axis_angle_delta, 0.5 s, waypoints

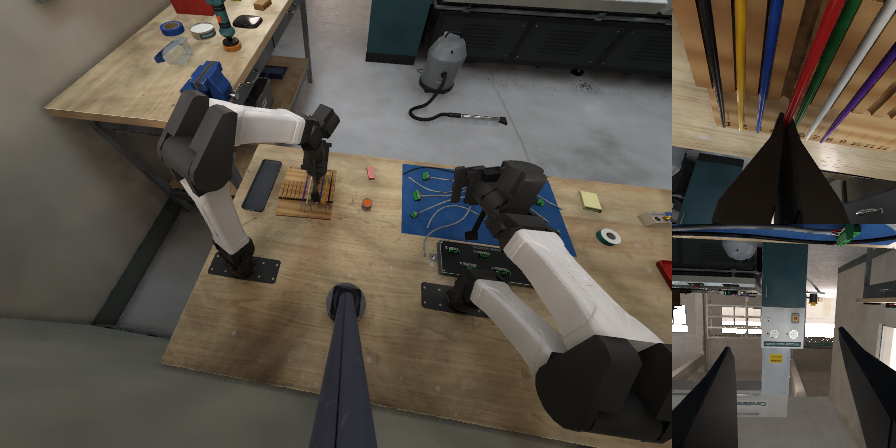R 353 -300 119, 92 4 -38, -13 97 -22, 75. L 389 146 33, 42 2 -91, -4 100 0, 2. Camera -96 10 625, 47 7 -88, 15 -99 0

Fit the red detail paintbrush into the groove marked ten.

right position: 0.0 0.0 0.0
left position: -0.2 6.5 2.0; rotation: -0.27 -0.92 0.29 0.9; gripper: 0.0
